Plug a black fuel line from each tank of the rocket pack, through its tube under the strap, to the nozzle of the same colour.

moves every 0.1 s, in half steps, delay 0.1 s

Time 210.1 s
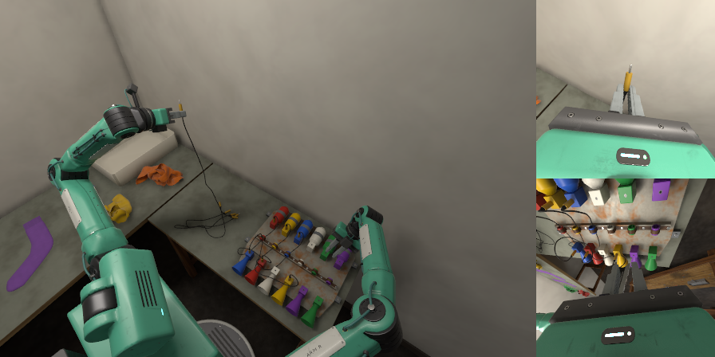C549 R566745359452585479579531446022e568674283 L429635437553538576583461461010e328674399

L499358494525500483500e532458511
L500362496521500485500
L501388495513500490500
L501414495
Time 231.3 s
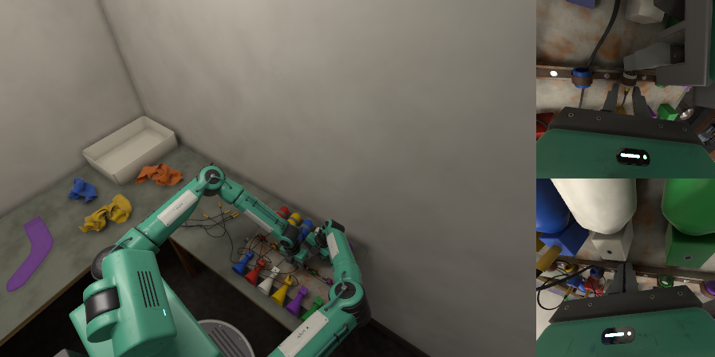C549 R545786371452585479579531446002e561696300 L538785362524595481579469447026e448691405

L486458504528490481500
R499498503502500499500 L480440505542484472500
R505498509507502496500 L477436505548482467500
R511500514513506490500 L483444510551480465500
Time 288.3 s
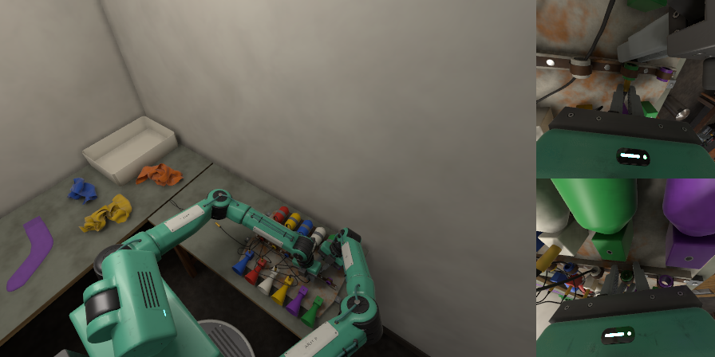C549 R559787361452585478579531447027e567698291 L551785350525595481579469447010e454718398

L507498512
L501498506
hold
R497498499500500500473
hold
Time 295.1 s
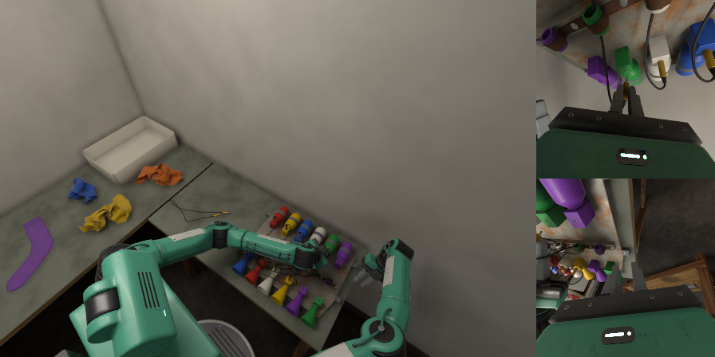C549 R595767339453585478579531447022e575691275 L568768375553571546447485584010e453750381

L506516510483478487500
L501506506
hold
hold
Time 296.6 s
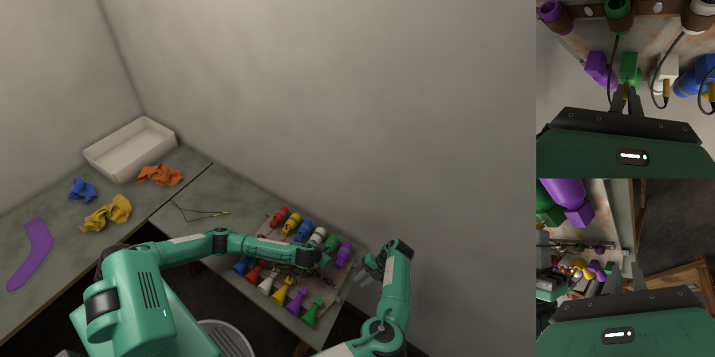C549 R595767339453585478579531447022e575691275 L570773376555570546435501576010e453755377

L497522499
L498526501
L498528501
L498528501
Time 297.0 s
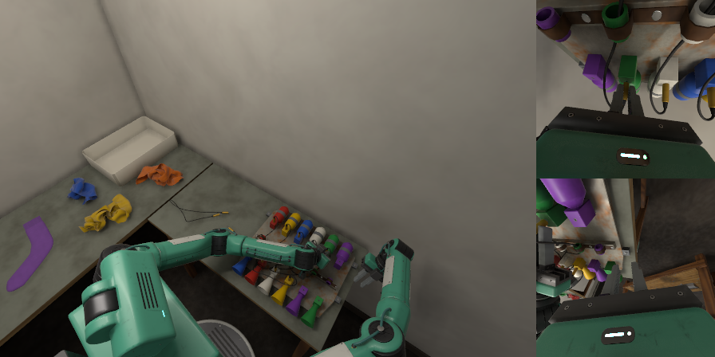C549 R595767339453585478579531447022e575691275 L569775376555569547435501576010e452756376

hold
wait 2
L498514501
L498508501
L498502501
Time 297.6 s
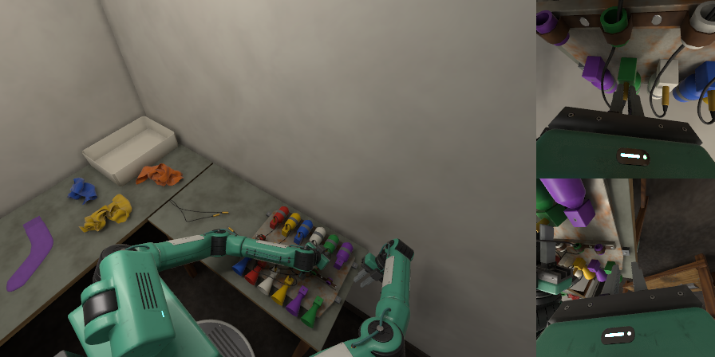C549 R595767339453585478579531447022e575691275 L569776376556569547435501576010e452757376

L497496499
R497496499 L497494499
hold
hold
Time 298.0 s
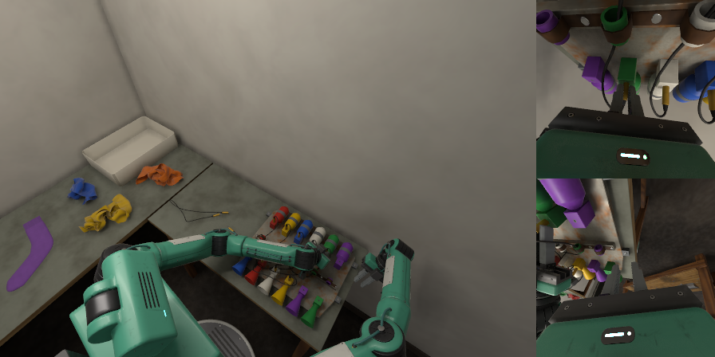C549 R595768339453585478579531447022e575691275 L570776376555570546435500576010e452757376

hold
L497494499500500500514
hold
hold
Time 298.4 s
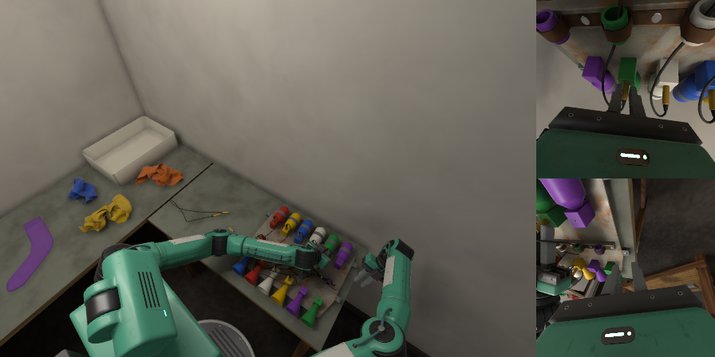C549 R595767339453585478579531447022e575691275 L570776376554570546435500576023e452757376

hold
L495496499
L482472490
L465442481503502505500e500486516
L457420484515512528500e524450525
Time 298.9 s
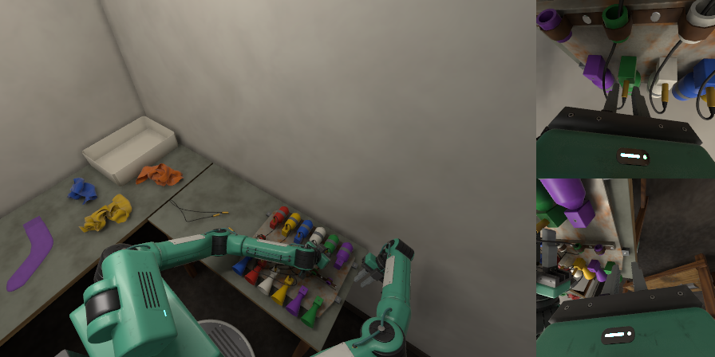C549 R595767339453585478579531447022e575691275 L568774375554570546435500576024e452756376

L454410493526522559500e549412524
L459402501529530576500e566386516
L459404509524532579540
L452416510518530573540
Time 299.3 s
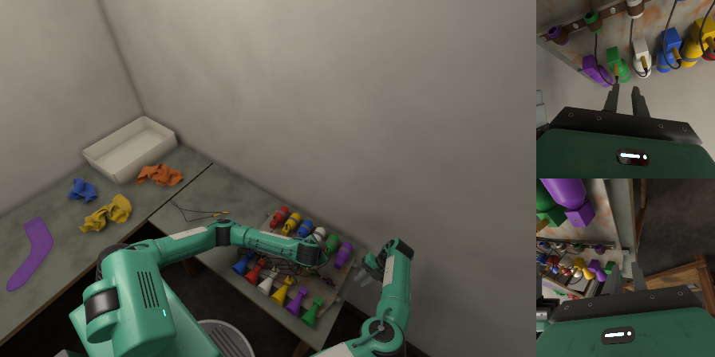C549 R595767339453585478579531447022e575691275 L560756374535579551452468582024e460741381

L446430507512528565540e528388523
L436444502506530564540e512348544
L416460500502530569535e495320550
Re496506509 L397476497498532574500e487328533
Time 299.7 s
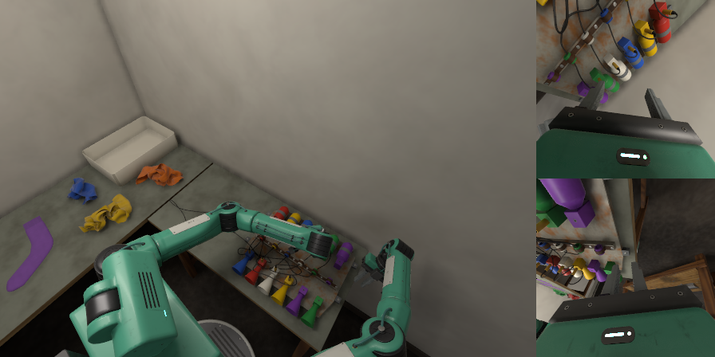C549 R595767339453585478579531447022e575691275 L549741375506584554493446584086e466716387

L386490494491532578500e483358518
L383500491483532580500e485382502
L382504490476532580500e489402493
L384510490473530575500e489420490
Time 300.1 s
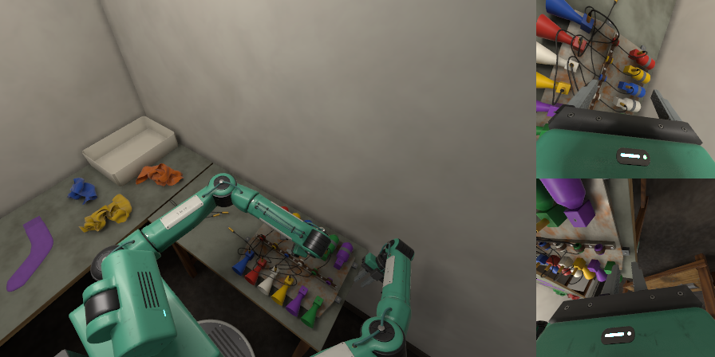C549 R595767339453585478579531447022e575690275 L527739374472581552542461582100e463684392

L396532490476520557500e490444492
L410554491482512536500e495462491
L442562493490506518500e505478485
L473554498e513492483
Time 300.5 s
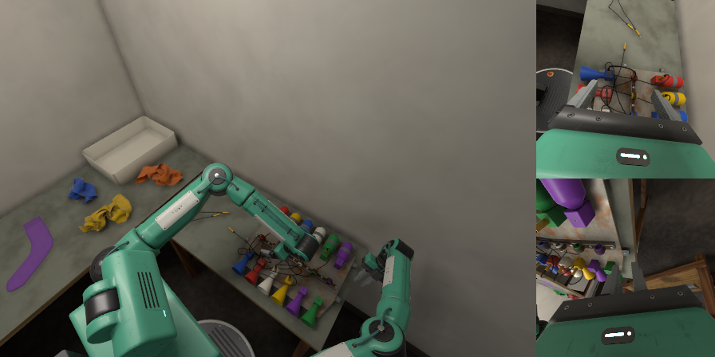C549 R595767339453585478579531447022e575691275 L506745372448572547564497577100e460670390

L492530498500498500500e512502488
Le505506497
L497500499
hold
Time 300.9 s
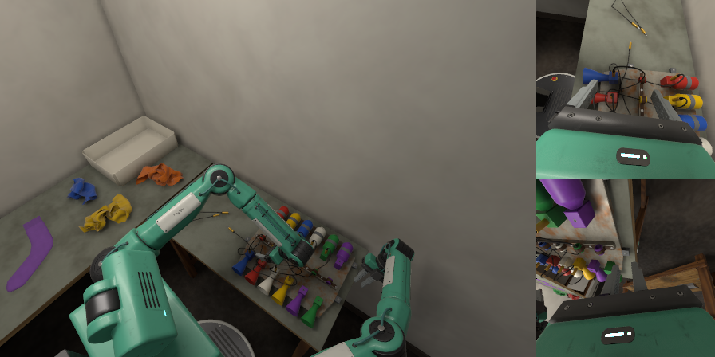C549 R595767339453585478579531447022e575691275 L503752371446571546565499576100e462669388

hold
L495500503500500500460
L476508519499496498460
L453520538499490498460
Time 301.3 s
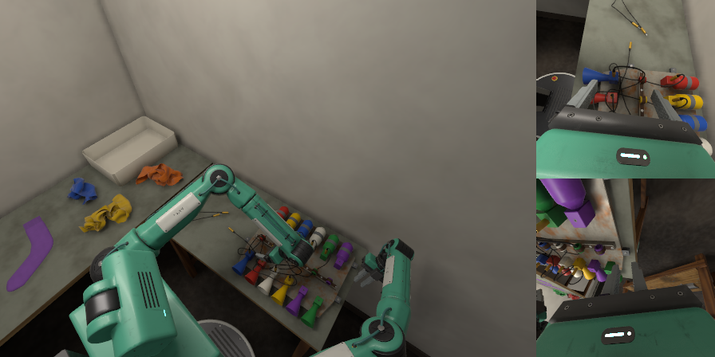C549 R595767339453585478579531447022e575691275 L503752371446571546564499576096e461669388

L432530557498484497472e451508551
L420536569498480497500e439510558
L413538573498480497500e431514560
L412540572499480498500e431516556
